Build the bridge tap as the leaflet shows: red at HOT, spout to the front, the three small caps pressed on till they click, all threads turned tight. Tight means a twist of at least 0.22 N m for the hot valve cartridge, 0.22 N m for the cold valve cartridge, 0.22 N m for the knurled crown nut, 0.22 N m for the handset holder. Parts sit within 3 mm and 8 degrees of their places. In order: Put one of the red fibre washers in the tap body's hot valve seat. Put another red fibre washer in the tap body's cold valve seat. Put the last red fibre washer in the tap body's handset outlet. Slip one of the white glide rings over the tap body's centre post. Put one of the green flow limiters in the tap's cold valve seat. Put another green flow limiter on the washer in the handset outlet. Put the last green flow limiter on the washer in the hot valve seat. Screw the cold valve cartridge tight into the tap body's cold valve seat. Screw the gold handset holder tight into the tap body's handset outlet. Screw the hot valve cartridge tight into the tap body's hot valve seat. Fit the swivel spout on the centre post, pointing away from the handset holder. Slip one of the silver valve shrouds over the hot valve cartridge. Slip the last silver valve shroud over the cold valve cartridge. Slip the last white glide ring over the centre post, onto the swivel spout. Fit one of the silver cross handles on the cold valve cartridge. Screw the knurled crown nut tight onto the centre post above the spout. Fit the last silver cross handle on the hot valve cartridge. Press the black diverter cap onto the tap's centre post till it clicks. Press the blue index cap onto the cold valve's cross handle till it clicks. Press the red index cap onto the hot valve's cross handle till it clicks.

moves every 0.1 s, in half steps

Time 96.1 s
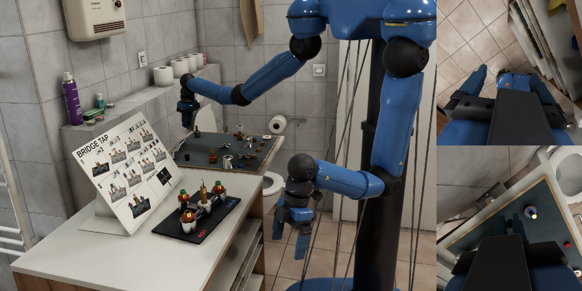C521 R458652722488598513572500570018e526602664 L541666478482598492457500590094e618638515

R500484500e500474500 L500486500e504472502
hold
hold
hold
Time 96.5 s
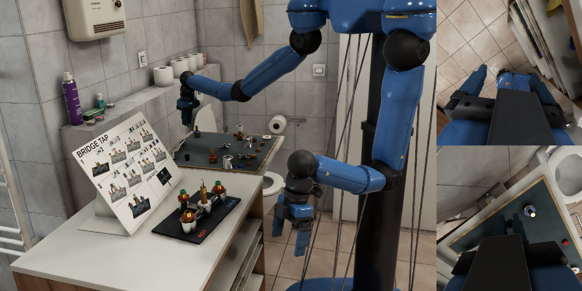C521 R458650722488598513572500570018e526599664 L541664478482598492457500590094e619635515

hold
R503496486500498500500
R505494467500494500500
R511490439500488500500
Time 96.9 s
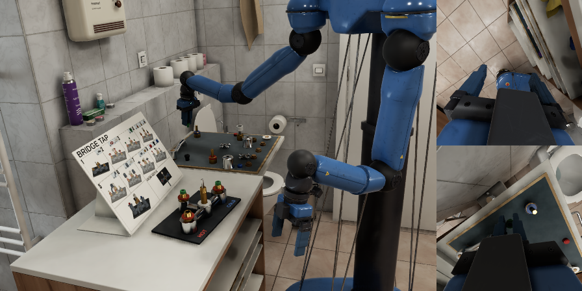C521 R458649719488598512570500571018e527602661 L541664478482598491457500590094e619635515

R513486415500482500500
R515486400500480500500
R515484396500480500500
R515484396500480500500
